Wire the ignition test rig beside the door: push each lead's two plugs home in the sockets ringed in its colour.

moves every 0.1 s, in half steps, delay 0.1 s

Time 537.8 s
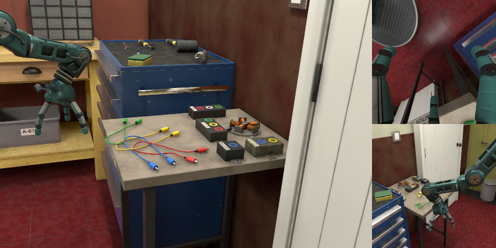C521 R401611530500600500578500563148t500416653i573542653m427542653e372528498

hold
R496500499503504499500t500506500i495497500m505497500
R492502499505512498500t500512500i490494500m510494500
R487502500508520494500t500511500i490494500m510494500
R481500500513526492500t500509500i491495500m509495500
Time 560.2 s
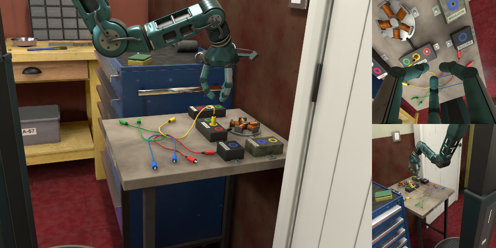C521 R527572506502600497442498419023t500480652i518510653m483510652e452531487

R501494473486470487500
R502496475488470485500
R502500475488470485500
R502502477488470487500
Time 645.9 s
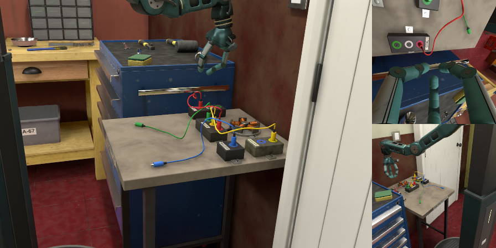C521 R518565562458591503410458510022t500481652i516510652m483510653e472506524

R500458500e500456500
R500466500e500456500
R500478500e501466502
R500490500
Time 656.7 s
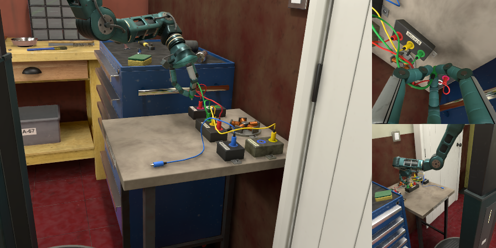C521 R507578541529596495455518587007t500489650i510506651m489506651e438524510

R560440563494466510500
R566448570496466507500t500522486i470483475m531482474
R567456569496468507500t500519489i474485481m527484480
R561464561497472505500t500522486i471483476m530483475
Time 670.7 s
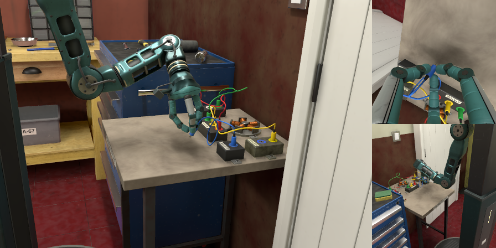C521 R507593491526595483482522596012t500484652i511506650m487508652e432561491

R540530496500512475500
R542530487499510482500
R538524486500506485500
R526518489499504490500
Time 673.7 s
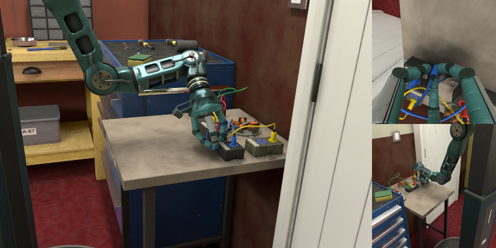C521 R524603487531594485496518598015t500485652i514508652m486508652e443558493

R497490503t500528481i465480470m534481471
R493480504500498500500t500526483i467481472m532482473
R486462508499494502500t500524484i468482473m531482474
R482444511499490502500t500519489i474485481m525486482
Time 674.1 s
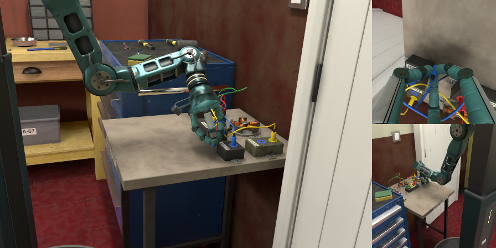C521 R522599488531594486494517598007t500489650i511506651m489506650e442558492

R485420512501480502500
R489406513501472504500t500522486i471483476m528484477
R499404511500466506500t500525483i468481472m531482473
R511410512500464506500t500527481i465480468m534480469
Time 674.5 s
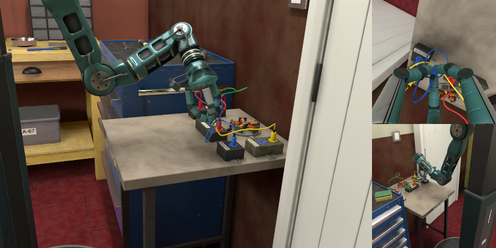C521 R519581491531595491477517596008t500489650i511506651m489506650e441559493

R530426511500464506500
R547444513499462504500
R562458515499462504500t500522486i470483476m529483477
R572472514499464504500t500519489i474485481m525486482
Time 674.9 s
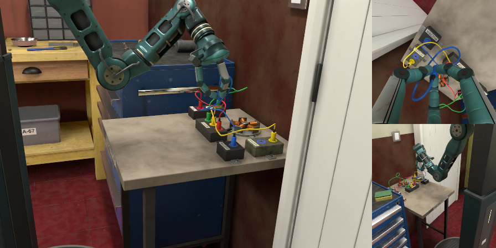C521 R527566493528596499450516585007t500489650i511506651m489506650e450555494

R575490510499464504500t500520488i472484479m527485480
R572508506501462504500t500523485i469482474m530483475
R568528499501462504500t500526482i466481470m533481471
R564546492501464504500t500527481i465480468m534480469
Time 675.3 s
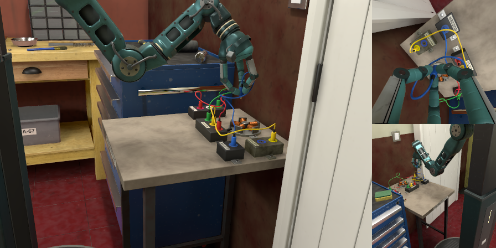C521 R543565496523597506427513567007t500489650i511506651m489506650e462548494

R558566485501466504500
R553580480500470502500
R538576480500478500500
R522566482500488500500
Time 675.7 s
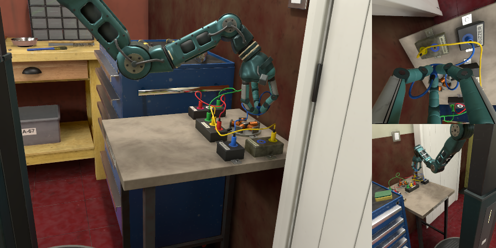C521 R555579492518598511413511548007t500489650i511506651m489506650e467545489

R511550485500494500500
R506536490
R502520493t500525483i467481471m532482472
Rt500520488i473484479m526485480
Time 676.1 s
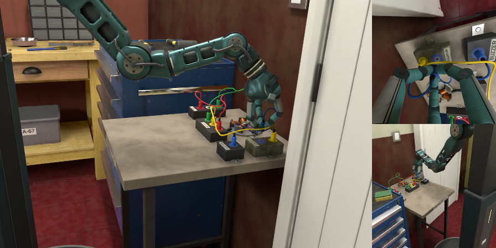C521 R558589490517598512411510544007t500489650i511506651m489506650e467545487

Rt500519489i474485481m525486482
Ri474485480
hold
hold
R500514500499500496500
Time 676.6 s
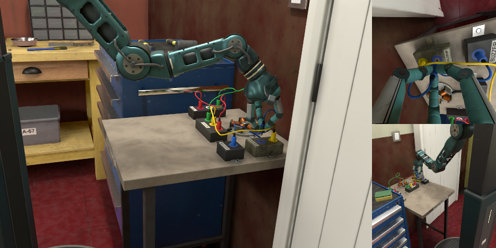C521 R558589489517598512411510544008t500489650i511506651m489506650e467545486

R500528500500500494500
R500524500
R501514498
R499512498
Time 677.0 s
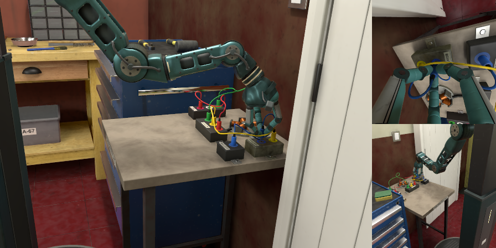C521 R558593489520597512411513544008t500489650i511506651m489506650e465547486

R500512500
R500514500
R498516501t500521487i472484478m527485479
R498520501t500523485i469482474m530483475
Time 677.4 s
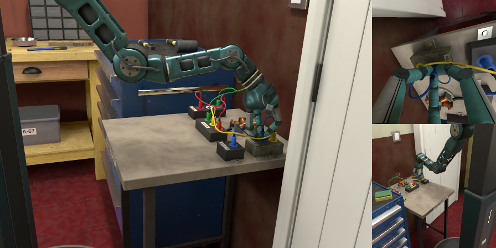C521 R558595489520597512411513544008t500489650i511506651m489506650e465547486

R498524500t500526482i466481470m533481471
R498526501t500527481i465480468m534480469
R498526501
R496526499
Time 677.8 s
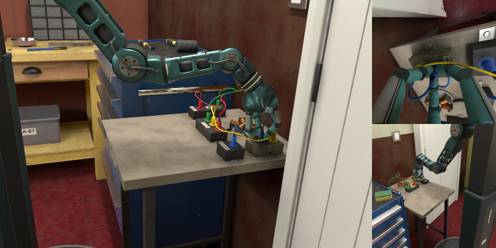C521 R558597489521597512411514544007t500489650i511506651m489506650e465547486

hold
hold
R498512501
R500500500
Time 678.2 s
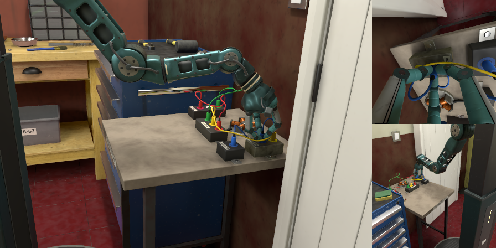C521 R558597489521597512411514544007t500489650i511506650m489506650e465547486

R500498500
hold
hold
R500498500t500524484i468482473m531482474
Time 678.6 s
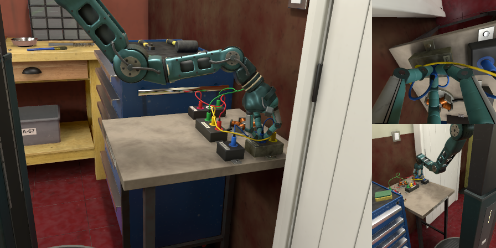C521 R558597489520597512411513544007t500489650i511506651m489506650e465547486

Rt500512493i481489487m518490488
Rt500497501i499500499m501500500
R500498500t500492502i506504501m494504502
R500498500t500491502i507504501m493504502
Rt500492502i506504502m493504502
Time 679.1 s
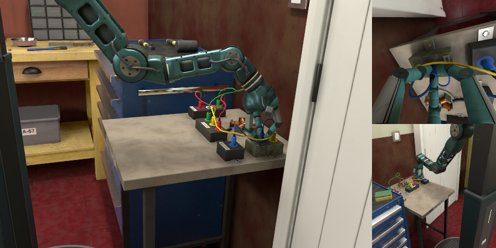C521 R558597489520597512411513544010t500487651i512507651m488507651e465547486

Rt500493502i506503502m497502501
Ri505503502
Rm501499500
R500500500t500496502
R500492500i505503502
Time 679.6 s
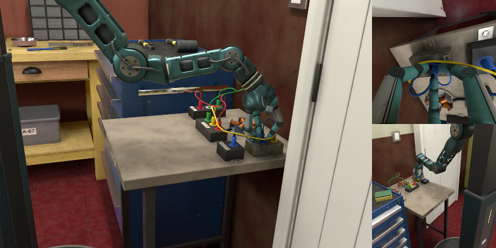C521 R558596489520597512411513544023t500480652i516509652m482510653e465547486

R500482500
R500468500t500498501
R498450501t500499500i502501501
R493430506t500502500i498499500
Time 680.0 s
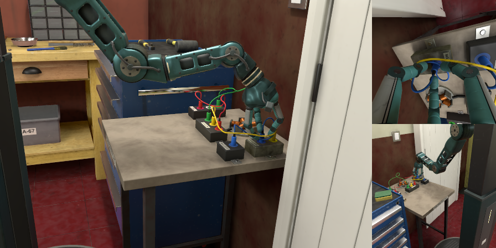C521 R558594489520597512411513544027t500477654i520512653m483510653e465547486

R484410510t500503499i496498499
R473402517t500503499
R463404524t500502499
R459414525
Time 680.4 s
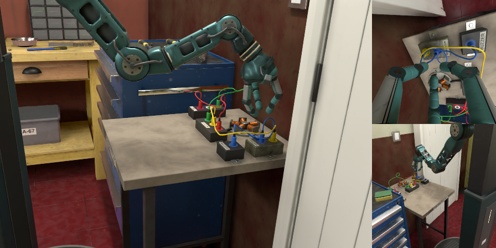C521 R555574491520597512411513544024t500479653i518510653m483510653e466546487

R463426524
R470442520
R477458516
R486474510
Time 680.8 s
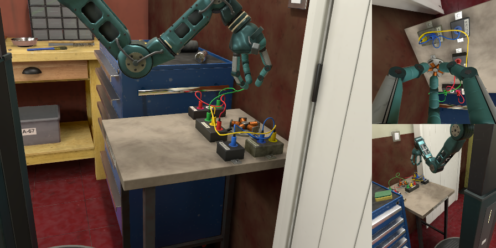C521 R546558497521597512411513544023t500480653i517510653m483510653e467545490

hold
R498498501
hold
hold
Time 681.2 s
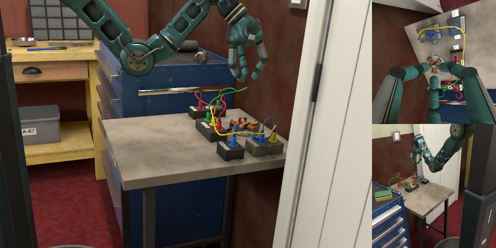C521 R544554498520597512411513544023t500480653i517510653m483510653e468544491

hold
hold
hold
hold
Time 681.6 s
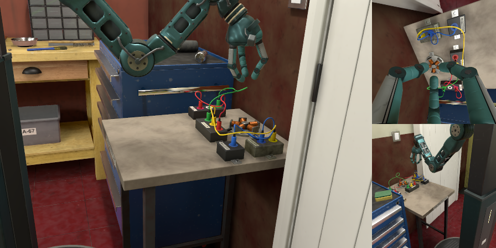C521 R544554498520597512411513544023t500480653i517510653m483510653e468544491

hold
hold
hold
hold
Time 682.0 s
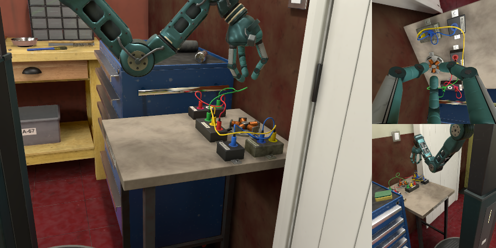C521 R544554498520597512411513544023t500480653i517510653m483510653e468544491

done
